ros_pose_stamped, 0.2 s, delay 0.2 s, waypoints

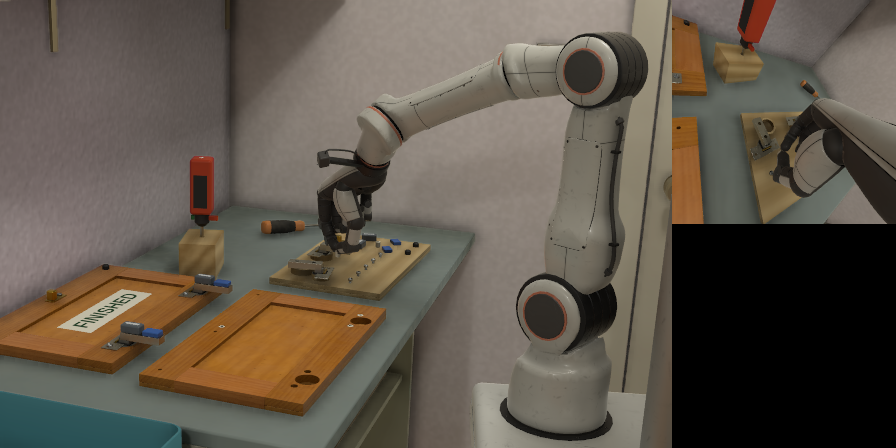R 435 -325 866, -3 3 -100, 53 -85 -4, 0, tips 24 53 155, 26 77 157, 9 62 97, -14 58 86, -31 57 78. Camera 274 1383 1391, 10 -96 -26, -99 -11 3
pose: {position: {x: 0.4352, y: -0.3246, z: 0.8660}, orientation: {x: -0.961, y: -0.277, z: 0.009, w: 0.018}}
gripper: {position: 0.0000}
thumb: {thumb_x: 0.0240, thumb_y: 0.0531, thumb_z: 0.1548}
index: {index_x: 0.0261, index_y: 0.0771, index_z: 0.1568}
middle: {middle_x: 0.0091, middle_y: 0.0621, middle_z: 0.0970}
ring: {ring_x: -0.0144, ring_y: 0.0582, ring_z: 0.0863}
little: {little_x: -0.0308, little_y: 0.0571, little_z: 0.0780}

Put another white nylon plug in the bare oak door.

pose: {position: {x: 0.4332, y: -0.2214, z: 0.8664}, orientation: {x: -0.961, y: -0.276, z: 0.002, w: 0.001}}
gripper: {position: 0.0003}
thumb: {thumb_x: 0.0246, thumb_y: 0.0569, thumb_z: 0.1531}
index: {index_x: 0.0263, index_y: 0.0750, index_z: 0.1554}
middle: {middle_x: 0.0089, middle_y: 0.0620, middle_z: 0.0974}
ring: {ring_x: -0.0142, ring_y: 0.0585, ring_z: 0.0865}
little: {little_x: -0.0303, little_y: 0.0571, little_z: 0.0777}
